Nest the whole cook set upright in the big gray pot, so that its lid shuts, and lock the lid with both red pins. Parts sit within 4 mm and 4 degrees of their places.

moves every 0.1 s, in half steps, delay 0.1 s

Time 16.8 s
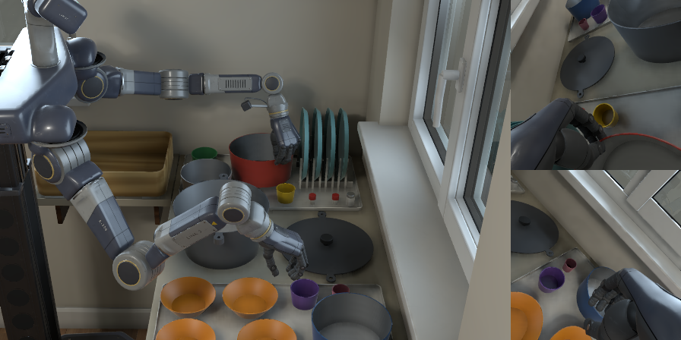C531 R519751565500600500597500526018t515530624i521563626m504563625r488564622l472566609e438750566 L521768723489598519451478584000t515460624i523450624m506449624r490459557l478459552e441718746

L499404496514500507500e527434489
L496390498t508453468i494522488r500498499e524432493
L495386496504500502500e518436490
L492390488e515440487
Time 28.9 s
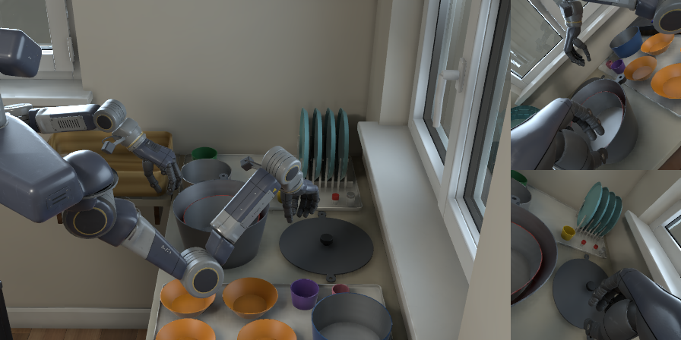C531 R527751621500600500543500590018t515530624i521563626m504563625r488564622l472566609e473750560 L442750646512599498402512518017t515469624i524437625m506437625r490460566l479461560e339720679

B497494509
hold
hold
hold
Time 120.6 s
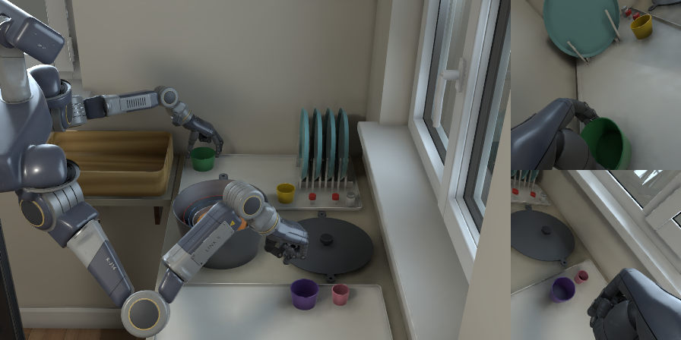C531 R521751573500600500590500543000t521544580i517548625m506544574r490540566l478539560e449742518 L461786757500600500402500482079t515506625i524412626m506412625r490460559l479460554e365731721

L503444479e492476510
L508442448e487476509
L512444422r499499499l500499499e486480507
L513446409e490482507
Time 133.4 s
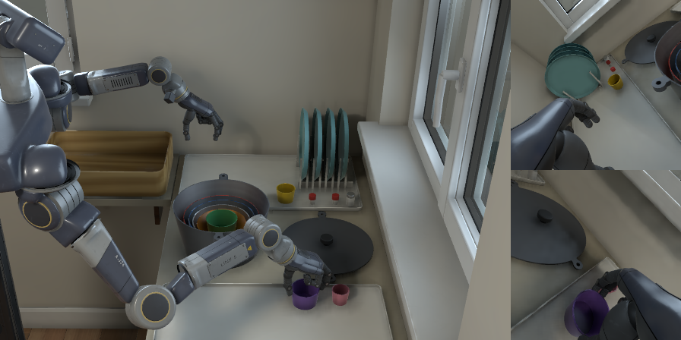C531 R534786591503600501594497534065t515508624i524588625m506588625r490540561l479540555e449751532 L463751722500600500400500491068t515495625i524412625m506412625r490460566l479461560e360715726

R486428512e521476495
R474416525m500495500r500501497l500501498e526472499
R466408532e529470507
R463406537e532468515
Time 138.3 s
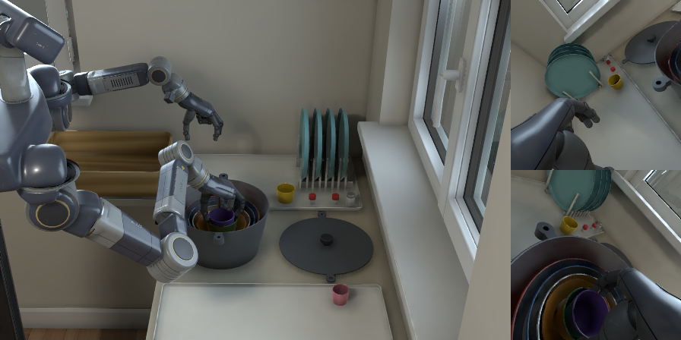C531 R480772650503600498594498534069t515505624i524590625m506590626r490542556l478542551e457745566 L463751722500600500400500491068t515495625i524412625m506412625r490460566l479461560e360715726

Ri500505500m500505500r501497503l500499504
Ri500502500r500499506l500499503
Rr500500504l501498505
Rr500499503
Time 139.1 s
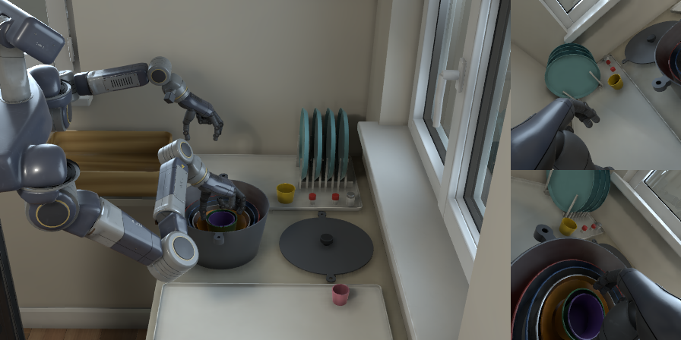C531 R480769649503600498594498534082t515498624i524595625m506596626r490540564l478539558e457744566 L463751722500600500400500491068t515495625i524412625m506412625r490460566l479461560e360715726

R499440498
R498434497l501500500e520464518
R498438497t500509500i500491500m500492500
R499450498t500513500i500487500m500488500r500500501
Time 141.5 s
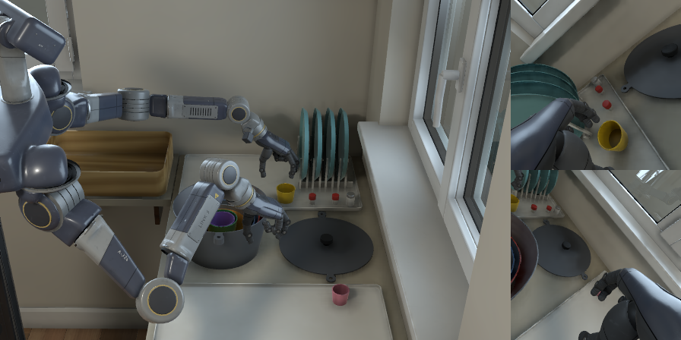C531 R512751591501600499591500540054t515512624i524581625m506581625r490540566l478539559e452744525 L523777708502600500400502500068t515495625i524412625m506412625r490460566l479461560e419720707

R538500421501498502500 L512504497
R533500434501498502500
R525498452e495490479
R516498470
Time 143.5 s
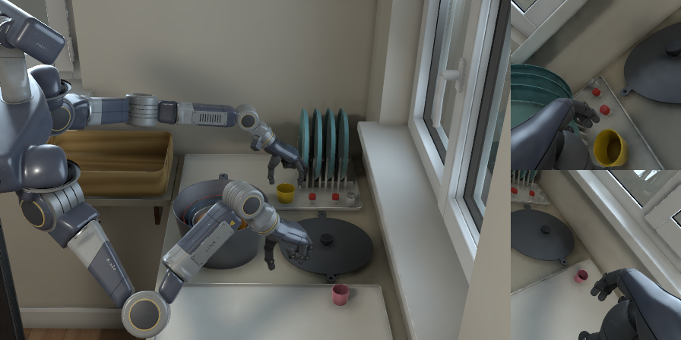C531 R521751573500600500591500542054t515512624i524581625m506581625r490540566l478539559e449743518 L526781708503600500400503500068t515495625i524412625m506412625r490460566l479461560e421722705

L496524498t500496500i500505500m500505500
L497520499t500496500i500505500m500505500
L497510499t500496500i500505500m500505500
L497502499t500496500i500505500m500505500
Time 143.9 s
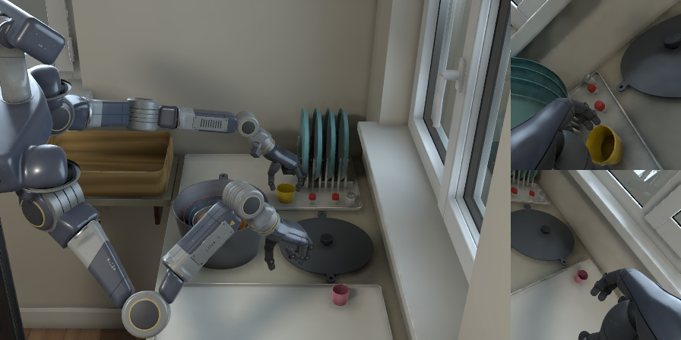C531 R521751573500600500591500542054t515512624i524581625m506581625r490540566l478539559e449743518 L526787708503600500400503500058t515491625i524418625m506418625r490460566l479461560e421724703

Lt500496500i500505500m500505500
Lt500501500i500505500m500505500
Lt500498500i500501500m500501500
Lt500492500i500501500m500501500r500500498l500500498
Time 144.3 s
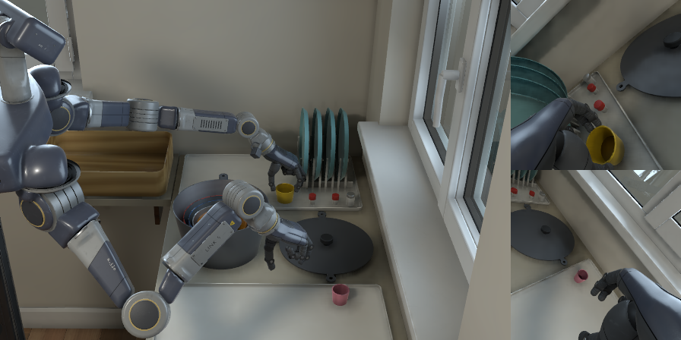C531 R521751573500600500591500542054t515512624i524581625m506581625r490540566l478539559e449743518 L526787708503600500400503500054t515491625i524422625m506422625r490460566l479461560e422724703

Lt500489499i500501499r500500497l501500497
Li500503499m500502499r500500497
L497494499t500491499i499506500m500505499r500500497l501499497
L496476498m500506499r500500497
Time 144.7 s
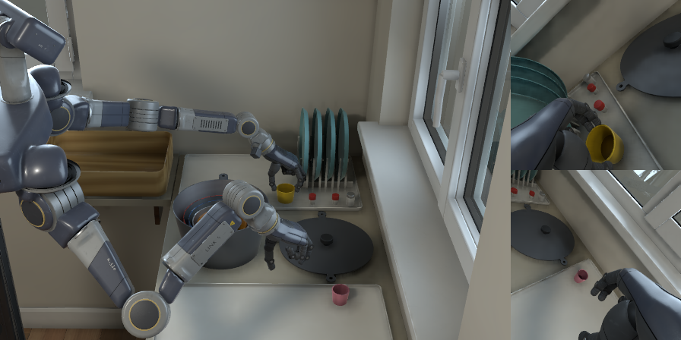C531 R521751573500600500591500542054t515512624i524581625m506581625r490540566l478539559e449743518 L526787708503600500400503500052t515487624i524420625m506420625r490460563l479461557e422724703

L495452496r500500497l500500498
L487430487r500500497l500500498
L479416476e479462533
L472410466t501491499i500505499r500499497l500499498e478456535
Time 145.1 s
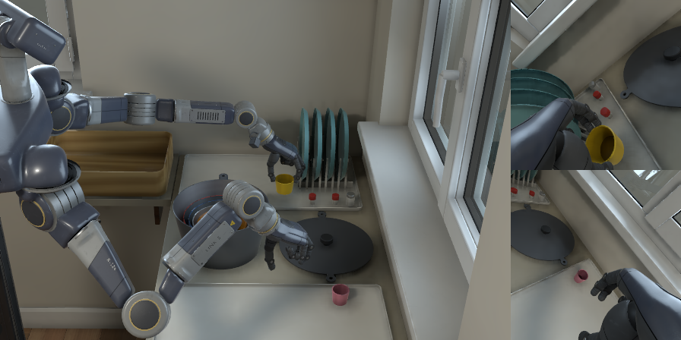C531 R521751573500600500591500542054t515512624i524581625m506581625r490540566l478539559e449743518 L525775706504600500400504500052t515488624i523421626m506421625r490460560l479460554e419721707

L467408462500500500500e477458530
L464408457e481458525
L460414452r500499499l500499499
L452428440
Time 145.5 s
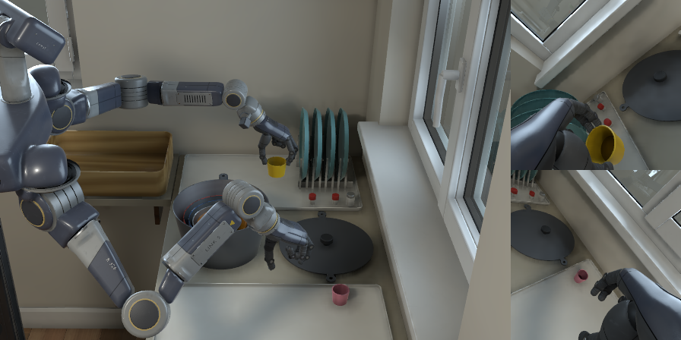C531 R521751573500600500591500542054t515512624i524581625m506581625r490540566l478539559e449742518 L517754696504600500400504500052t515488624i524422625m506422625r490459557l478459552e412710716

L447442432
L441460424r499499499e485478513
L436476420500500500500e483486511
L432490418e488490508
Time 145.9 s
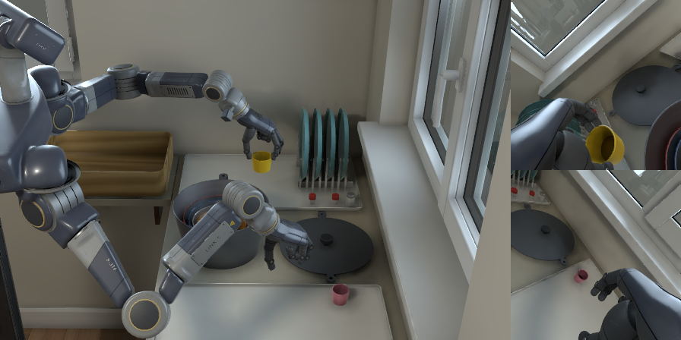C531 R521751573500600500591500542054t515512624i524581625m506581625r490540566l478539559e449743518 L506745682504600501400504500052t515488624i524422625m506422625r490458556l478458551e409706718

L434498417
L434506417
L437508417
L438514423
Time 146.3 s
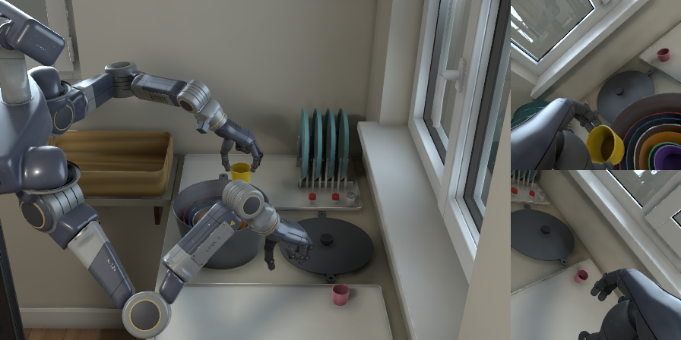C531 R521751573500600500591500542054t515512624i524581625m506581625r490540566l478539559e450743518 L490745662505600501400505500052t515488624i524422625m506422625r490458556l478458551e407705719

L445518433e517506489
L457518447e517504489
L469512461e515506490
L482506481e508502494
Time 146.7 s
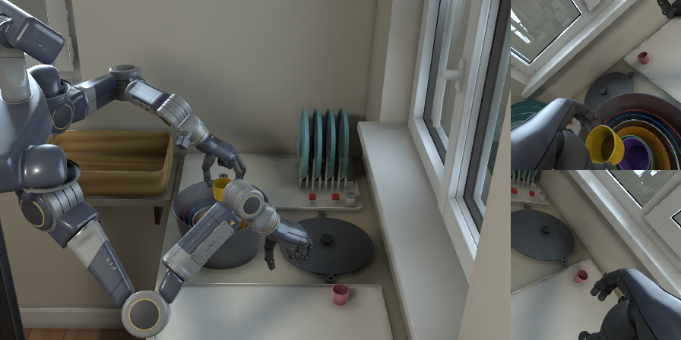C531 R521751573500600500591500542054t515512624i524581625m506581625r490540566l478539559e449742518 L481749651504600501400504500052t515488624i524422625m506422625r490458556l478458551e410706718

L494500495
hold
hold
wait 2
L500500500
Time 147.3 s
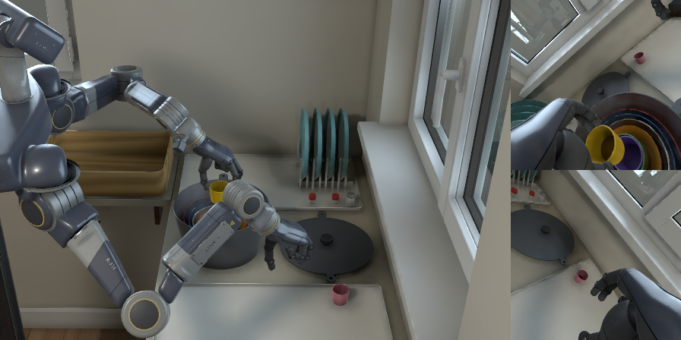C531 R521751573500600500591500542054t515512624i524581625m506581625r490540566l478539559e449742518 L480749650504600501400504500052t515488624i524422625m506422625r490458556l478458551e411706717

hold
hold
hold
L498520501501500502500
L498540501502500503500
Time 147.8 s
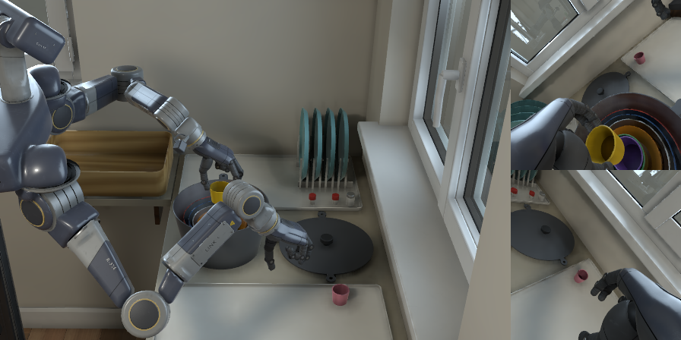C531 R521751573500600500591500542054t515512624i524581625m506581625r490540566l478539559e449742518 L481750650504600501400504500052t515488624i524422625m506422625r490458556l478458551e411707717

L500554500
L500556500e498526497
L498548501
L497538502
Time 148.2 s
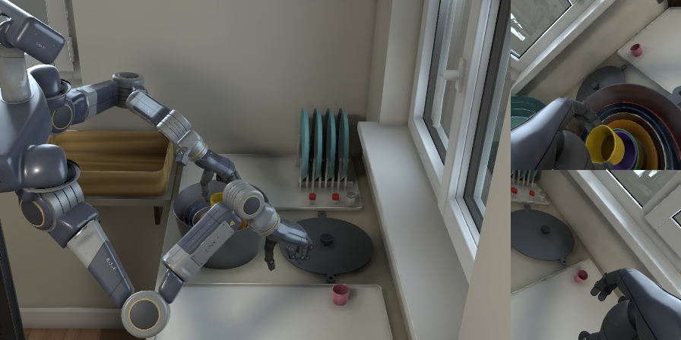C531 R521751573500600500591500542054t515512624i524581625m506581625r490540566l478539559e449743518 L481761650502600502400502500052t515488624i524422625m506422625r490458556l478458551e410713716

L497532499
L497530499
L497528499500500500500
L497526499
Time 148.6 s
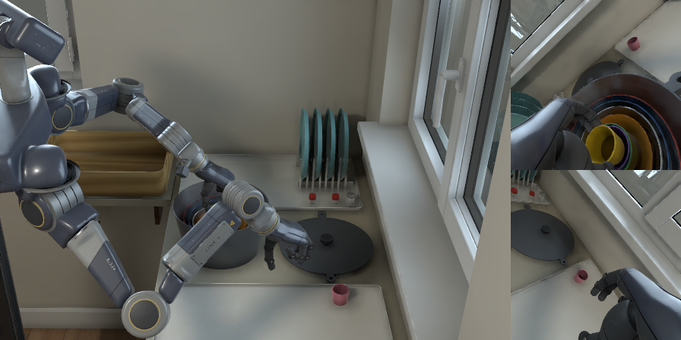C531 R521751573500600500591500542054t515512624i524581625m506581625r490540566l478539559e449743518 L481768650502600501400502500052t515488624i524422625m506422625r490458556l478458551e409716716

L498516501
hold
hold
hold
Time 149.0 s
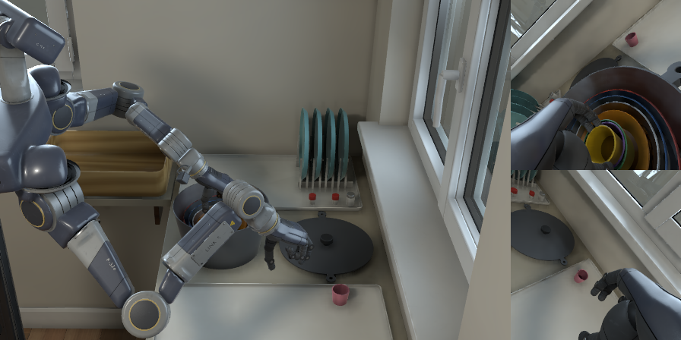C531 R521751573500600500591500542054t515512624i524581625m506581625r490540566l478539559e449743518 L481772650502600501400502500052t515488624i524422625m506422625r490458556l478458551e409719715

Lt501495500i500502500m500502500
Lt500499500i500501500m500501500
Lt500502500i500499500m500499500
Lt500503500i500497500m500497500
Lt500503500i500496500m500496500
Lt500506500i500492500m500492500r500501502l500501501
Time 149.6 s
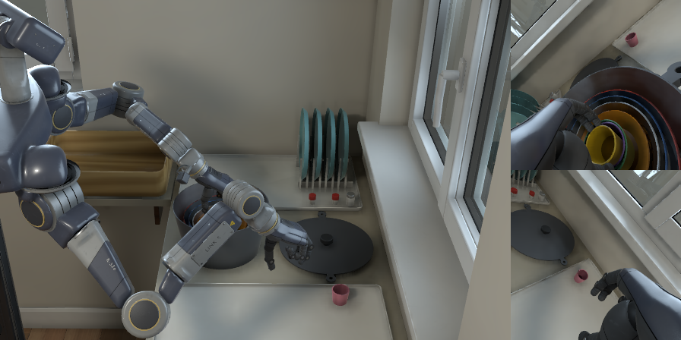C531 R521751573500600500591500542054t515512624i524581625m506581625r490540566l478539559e449743518 L481772650502600501400502500057t516491624i524419625m506419625r490458556l478458551e409719715

Lt500504500m500493500r500501504l500502504
Ll500501503
Lr500501506l501501506
Lt500499500
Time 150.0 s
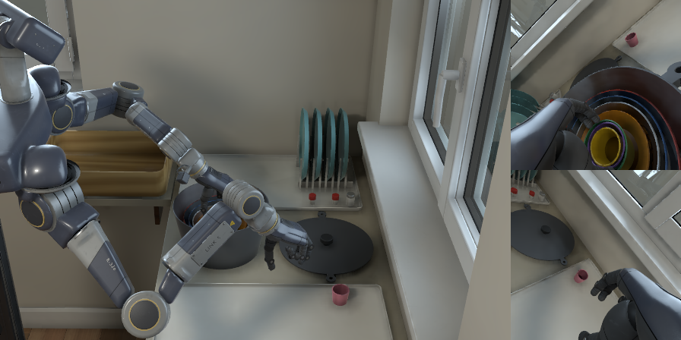C531 R521751573500600500591500542054t515512624i524581625m506581625r490540566l478539559e449743518 L481772650502600501400502500068t516495624i524412625m506412625r490459560l478460555e409719715

L499490498r500501505l501501504
L499476498r500500502e507480503
L497460499
L497448499r500500501
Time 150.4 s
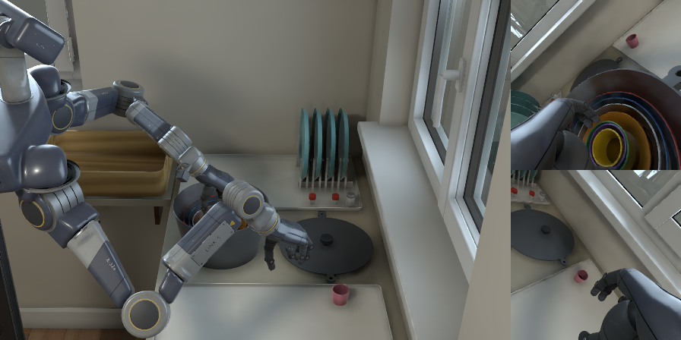C531 R521751573500600500591500542054t515512624i524581625m506581625r490540566l478539559e449742518 L481768650502600501400502500068t515495624i524412625m506412625r490460565l479461559e410715716

L497440499
L498434501
L498440501t500491500i500509500m500508500e507466503
L497452499t500487500i500512500m500512500e505468504
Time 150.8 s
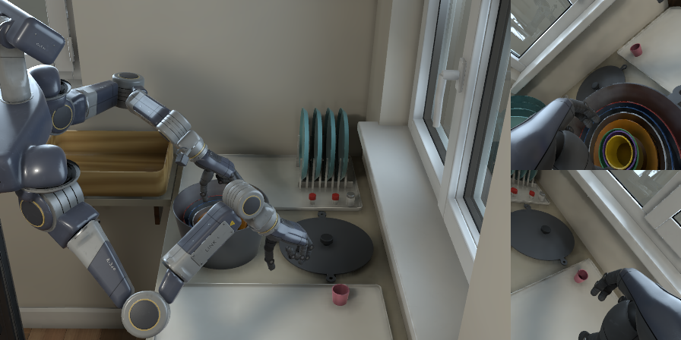C531 R521751573500600500591500542054t515512624i524581625m506581625r490540566l478539559e449742518 L481755650502600501400502500067t516494624i524412625m506412625r490460566l479461559e411709717

L497468499t499488500i500512500m500512500
Lt499500500i500501500m500501500
Lt500496500i499502500m500502500r500500499l500500499
Lt500499500i500504500m500504500r501500500l501500500
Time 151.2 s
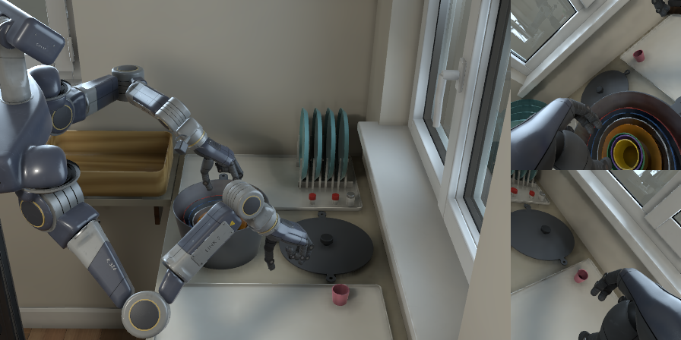C531 R521751573500600500591500542054t515512624i524581625m506581625r490540566l478539559e449743518 L481750650502600501400502500046t515484624i524423625m506422625r490460566l479461559e412706717

Lt500496500i500505500r501500500l500500501
Lt500499500i500501500m500501500r500500501l500500501
Lt500494499i500502500m500502499r499500499l500500499
Lt506492500i500496500m500500499
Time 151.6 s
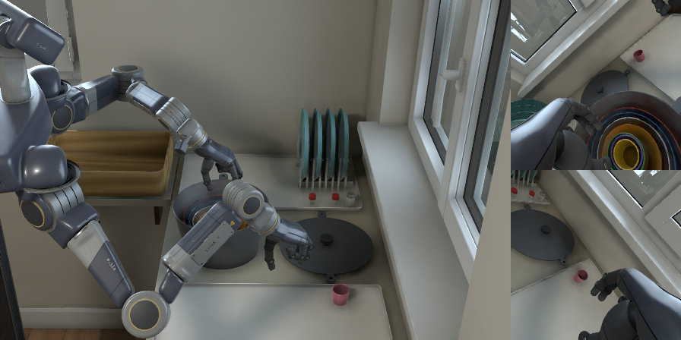C531 R521751573500600500591500542054t515512624i524581625m506581625r490540566l478539559e449743518 L481750650502600501400502500039t515481624i524427625m506427625r490460566l479461560e411706717

Lt531479496i501477499m500486503r500501507l500500501
Lt548462484i502453491m500458502r498489538l499499519
Lt544446467i503440475m499441491r493444554l491475542
Lt515441457i501458476m498444479r492401525l483431533
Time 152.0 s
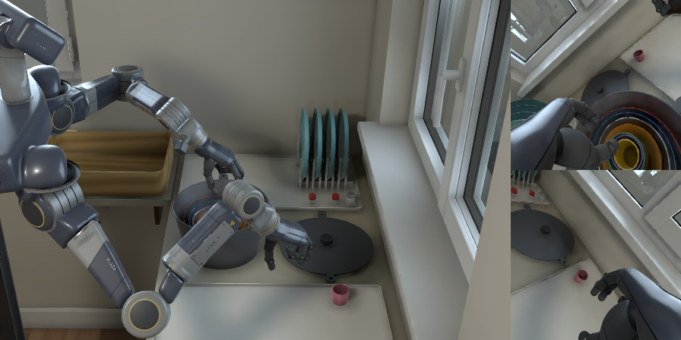C531 R521751573500600500591500542054t515512624i524581625m506581625r490540566l478539559e449743518 L481750650502600501400502500042t557452616i525391621m506398629r489458593l478462572e411706717

Lt492454465i501478483m498467482r495414496l481419503
Lt488477482i500493493m499485489l490452490
Li498502503m500494495
Lt498508507i493526520m499520512r500505503l500501500
